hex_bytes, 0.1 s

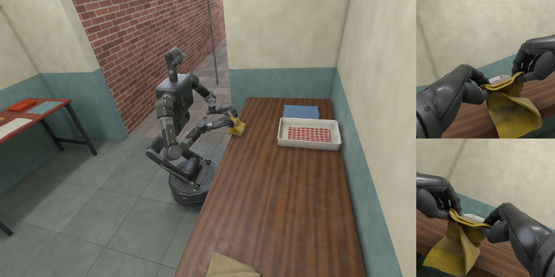R 51 895 1399, 83 53 15, 55 -82 -18, 0, tips 13 43 122, 17 59 126, 3 57 125, -13 51 122, -28 53 109. L 80 894 1488, 59 53 -61, -55 82 18, 0, tips 16 -43 123, 23 -58 126, 5 -57 125, -12 -52 122, -27 -54 109. Base. Camera 986, -8 58 81, 99 13 0

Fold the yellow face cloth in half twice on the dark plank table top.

8057B97F67B97FE7DDFFF8008008008008008008008008008008008008008008008048477F684080081EFFF800800800800800800800800800800800800800800800800800800
